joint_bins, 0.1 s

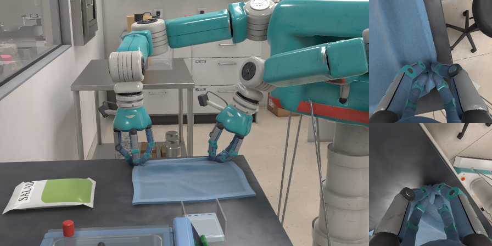R joints 66 59 -64 87 -94 83 79, 515 -308 15, -1 6 -100, -77 63 4, 10, tips 0 -9 124, 12 0 125, 0 14 124, -10 0 124. L joints 94 4 -89 86 -112 56 7, 378 -178 16, 23 -36 -90, -25 -92 31, 9, tips 0 11 124, 9 0 125, 0 -12 122, -11 0 123. Torso joints 376. Camera 1172 412 396, -72 -63 -29, -65 76 -1

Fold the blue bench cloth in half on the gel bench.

128 128 128 128 128 128 128 0 128 135 119 120 128 115 128 119 116 137 128 115 128 128 128 128 128 128 128 18 128 128 128 127 128 129 128 127 129 128 128 128 128
